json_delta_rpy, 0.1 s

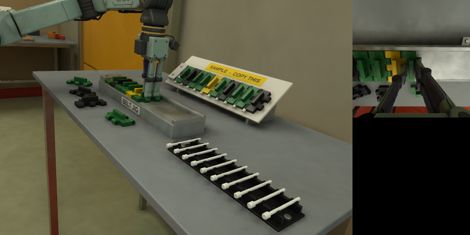R 608 -347 68, 0 0 -100, -1 -100 0, 20. Base. Camera 190 -1006 269, 59 73 -34, 80 -59 11

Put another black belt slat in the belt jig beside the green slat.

{"arm": {"position": {"x": -0.2, "y": 1.0, "z": 8.0}, "rotation": {"roll": 0.0, "pitch": 0.0, "yaw": -0.5}}}
